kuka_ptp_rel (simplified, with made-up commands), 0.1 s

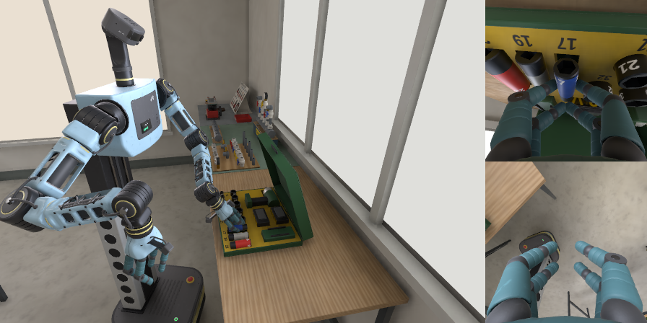R joints -33 51 40 119 61 -105 112, 302 -478 260, 0 0 -100, -34 -94 0, 24, tips 18 -20 131, 19 21 131, -19 20 131, -19 -20 131. L joints 35 1 -85 67 -4 -72 14, 467 -33 54, 61 10 -79, -30 95 -11, 20, tips 19 18 131, 19 -18 131, -19 -6 127, -19 5 127. Torso joints 853. Base. Camera 605 -919 812, -12 88 -45, 99 13 -1

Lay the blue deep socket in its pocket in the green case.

R: GRIP(24.2)
L: GRIP(24.1)
L: SET_thumb({thumb_x 0.0, thumb_y 1.9, thumb_z 0.2})
L: SET_index({index_x 0.0, index_y -2.1, index_z 0.1})
L: SET_middle({middle_x 0.0, middle_y -2.0, middle_z 0.2})
L: SET_ring({ring_x 0.0, ring_y 1.9, ring_z 0.2})
